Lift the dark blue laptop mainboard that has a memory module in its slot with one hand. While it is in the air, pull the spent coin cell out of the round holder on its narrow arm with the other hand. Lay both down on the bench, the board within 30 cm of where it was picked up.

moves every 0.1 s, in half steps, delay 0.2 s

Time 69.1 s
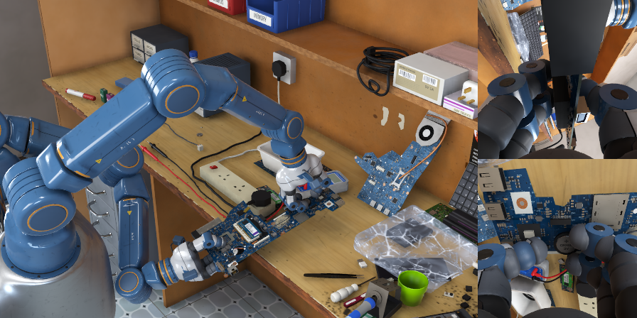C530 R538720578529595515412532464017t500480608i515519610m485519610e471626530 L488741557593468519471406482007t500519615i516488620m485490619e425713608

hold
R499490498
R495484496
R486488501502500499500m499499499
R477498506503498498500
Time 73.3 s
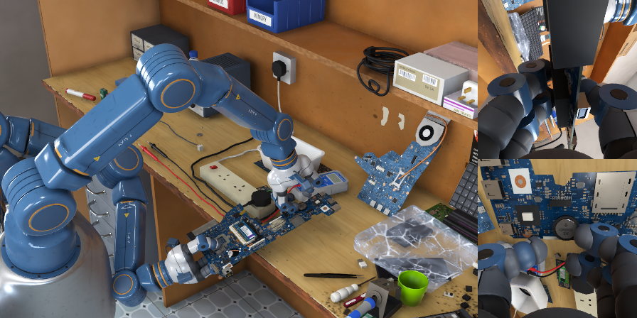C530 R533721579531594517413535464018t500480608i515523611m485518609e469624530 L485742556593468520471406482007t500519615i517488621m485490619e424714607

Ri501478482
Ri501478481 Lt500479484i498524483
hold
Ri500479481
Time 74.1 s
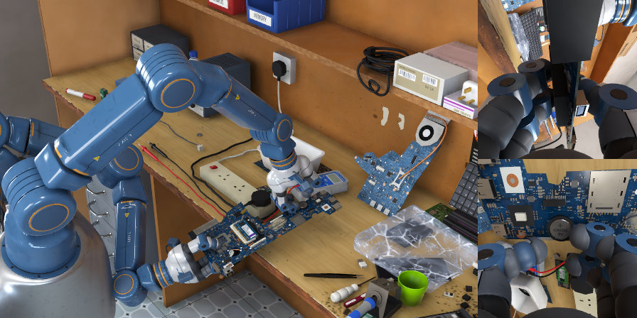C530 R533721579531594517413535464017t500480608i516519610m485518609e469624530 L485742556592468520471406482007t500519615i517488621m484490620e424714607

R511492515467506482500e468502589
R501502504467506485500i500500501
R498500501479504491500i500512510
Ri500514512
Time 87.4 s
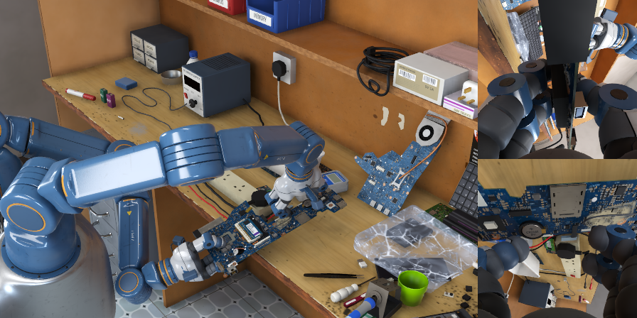C530 R531718572500591541409517461050t500463609i516536610m485535610e480644496 L488741557593468519471406482007t500519615i517488620m484490619e425714608

R500502500
R500506503
R500508503
R500508500
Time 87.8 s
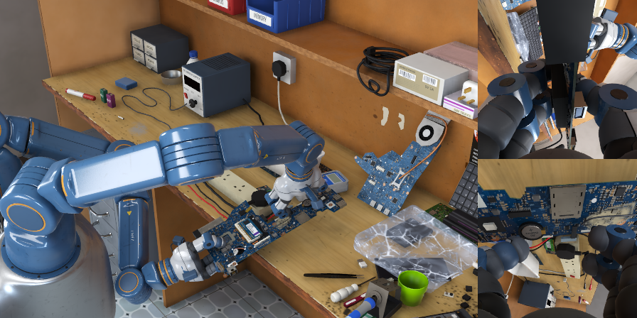C530 R531719572500591541409517461050t500463609i516535610m485535610e480644497 L488741557593468519471406482007t500519615i517488620m484490619e425714608

R497506500
R494504499
hold
hold
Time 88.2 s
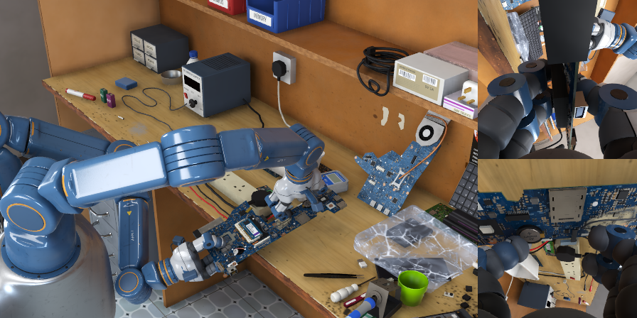C530 R531720572500591541409517461050t500463609i516535610m485535610e481645497 L488741557593468519471406482007t500519615i517488620m484490619e425714608

R499500498
hold
hold
Rt500502499 L504496502
L508494504
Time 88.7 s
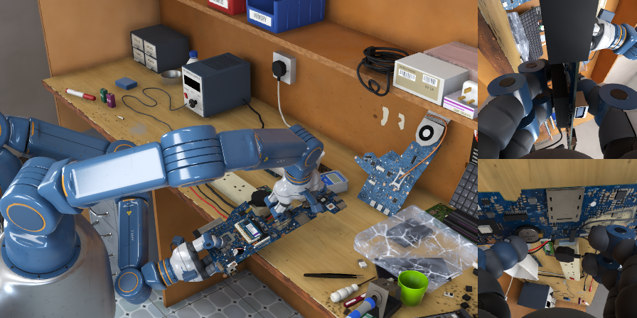C530 R531721572500591541409518461051t500462609i516535610m485535610e481645496 L488741557593468519471406482007t500519615i517488620m484490619e425714608

L511494505
L511494505
R494500499t500505499 L511494505
R494498499t500506499 L511494505
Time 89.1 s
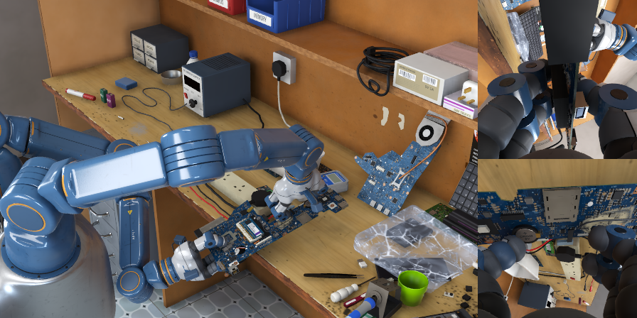C530 R531720572500591541410518461053t500459609i516535610m485535610e481645497 L489741557593468519471406482007t500519615i517488620m484490619e425713608

Rt500508498 L511494505
L511494505
Rt500510498
Rt500511497
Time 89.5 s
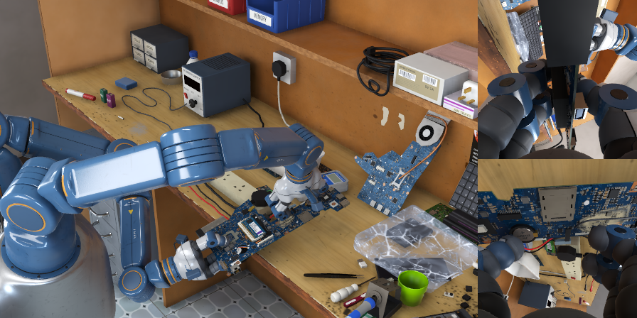C530 R531720572501591542410519462055t500458609i516535610m485535610e480645497 L490741557593468519471406482007t500519615i517488620m484490619e425713608

hold
Rt500512496
Rt500513496
R490504497494500502500t500514496
R489504498488502501500t500514496 L509492506
R488504501486502498500
R490504500486502498500t500514495 L511492509
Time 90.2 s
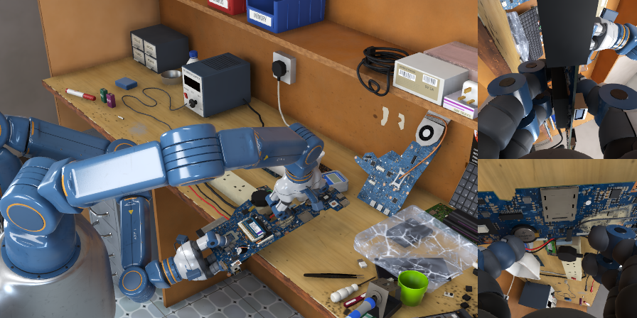C530 R532719572502592540409518462053t500460609i516535610m485535610e480643498 L490741557593468519471406482007t500519615i517488620m484490619e425713608

R489504498486504498500t500515495 L513492508
R488506497486504498500
R488506497t500515494
R488506497495500504500t500516494 Lt500479485i499523484m500521485
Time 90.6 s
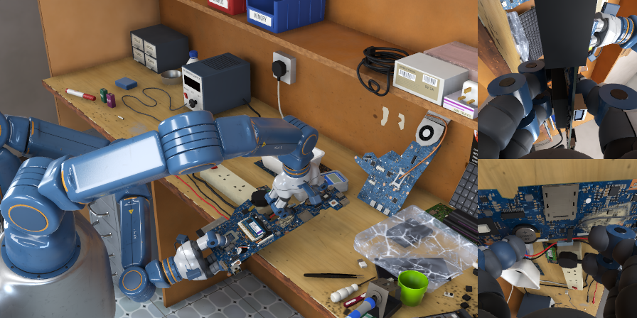C530 R532719573507595531409519463053t500460609i516535610m485535610e479639502 L490741557593468519471406482007t500518615i517488620m484490619e425713608

hold
hold
Rt500516493
R488508497496500505500t500516493
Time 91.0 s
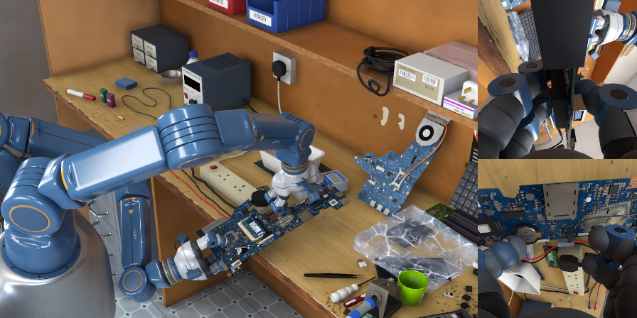C530 R532719573508595529409519463052t500461609i516535610m485535610e479639503 L490741557593468519471406482007t500518615i516488620m485490619e425713608

R488508497492502503500t500517493
R486508498488502501500
R486508498486504501500t500517493
R486508498486504501500
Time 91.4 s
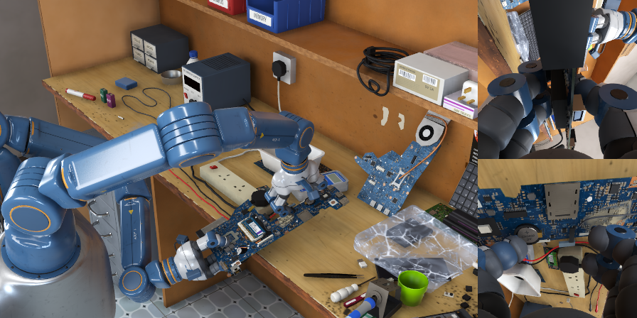C530 R532719573510596525409519463051t500462609i516535610m485535610e479638505 L490741557593468519471406482006t500518615i516488620m485490619e425713608

R486508495490502500500
R486508495
Rt500516492
hold
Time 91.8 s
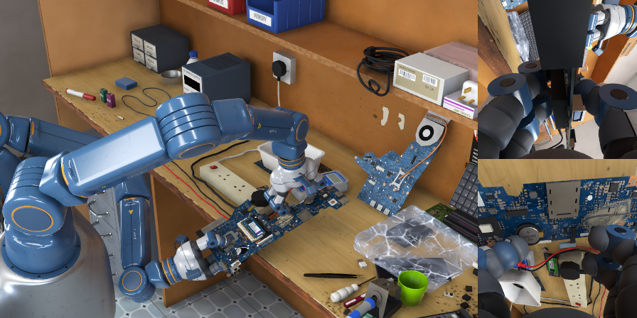C530 R531719574513597520409519464050t500463609i516535610m485535610e478636508 L490741557593468519471406482006t500518615i516488620m485490619e425713608

R488508497496500505500
R485510496491502504500
R485510496486504501500
R486508498488504501500
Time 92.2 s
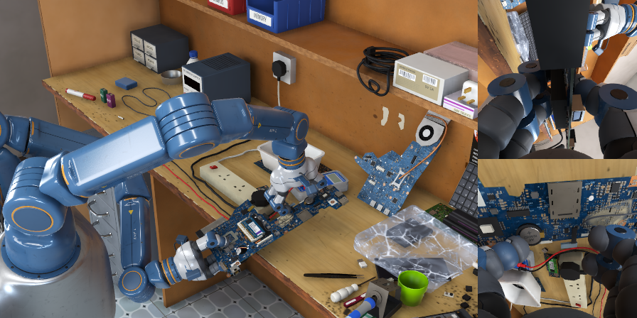C530 R532719574513598518409519464050t500463608i516535610m485535610e479636509 L490741557593468519471406482006t500518615i516488620m485490619e425713608

hold
Rt500515493
hold
R485510496
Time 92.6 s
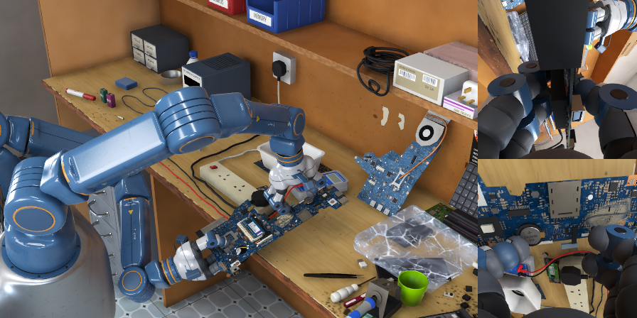C530 R532719574515598514408519465049t500464608i516535610m485535610e478635511 L490741557593468519471406482006t500518615i516488620m485490619e425713608

R485512496494502502500t500515494
R486514498490502503500 L513490508
R486514498488502501500
R488514497488504501500 L513490508
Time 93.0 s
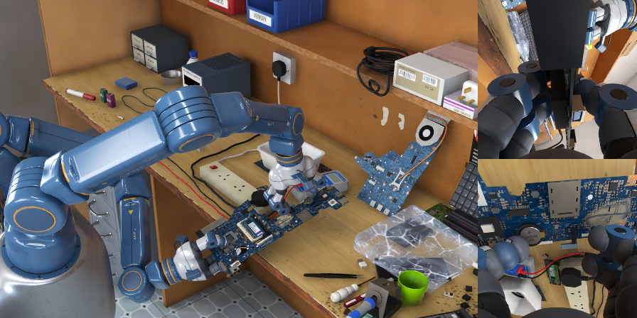C530 R531719574516598511408519465049t500463608i516535610m485535610e478635513 L490741557593468519471406482006t500518615i516488620m485490619e425713608

Le506488501
Rt500515494
hold
hold
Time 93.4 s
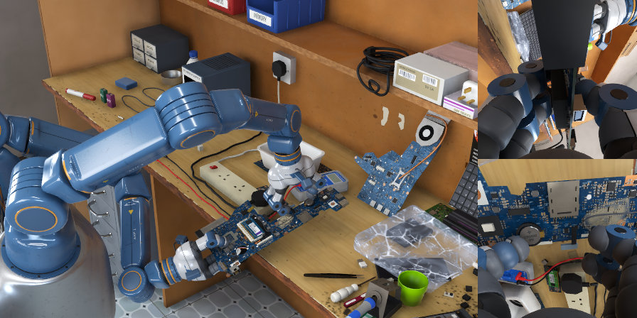C530 R532720574518598506408519465050t500463608i516535610m485535610e478635515 L490741557593469519472406482006t500518615i516488620m485490619e425713608

L510490507
L509490506
R488510497 L509492506
Rt500514494 L508492504
L508492504
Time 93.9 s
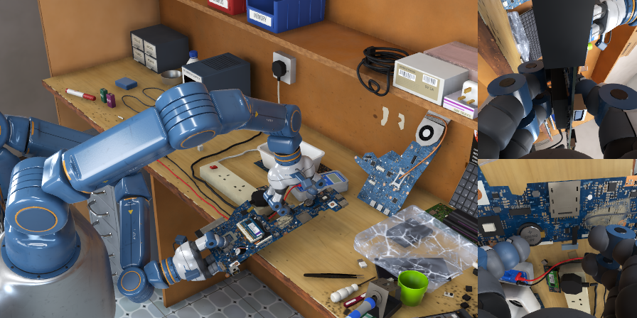C530 R531720574518598506408519465049t500464608i516535610m485535610e478635515 L489741557593468519472406482007t500518615i516488620m485490619e425713608

Rt500513494 L506492505
L505494504
Rt500511495 L505494504
R490508497 L505494504
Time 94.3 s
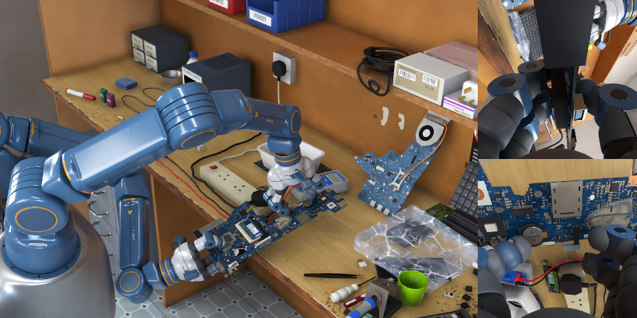C530 R531720574518598506408519465047t500466608i516535610m485535610e478635515 L488741557593468519472406482007t500518615i516488620m485490619e425713608

L505494504
Rt500509496
Rt500508496
Rt500507497
hold
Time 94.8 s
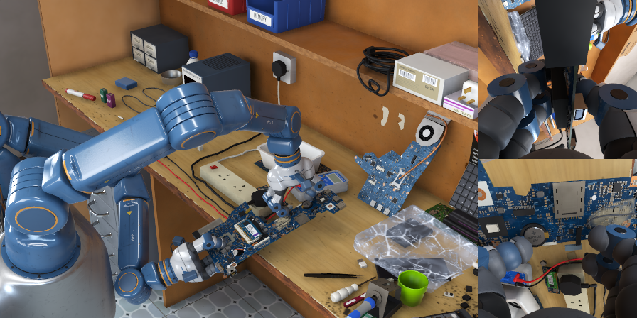C530 R531721574517598506408518465047t500466608i516535610m485535610e478636515 L488741557593468519472406482007t500518615i516488620m485490619e425713608

Rt500506497
Rt500506498 L505494504
Rt500505498
hold
R493502497t500505498 L504494502
hold
Rt500504499
R493502497 L503496500
Rt500503499
hold
R496500498t500503499 L501496502
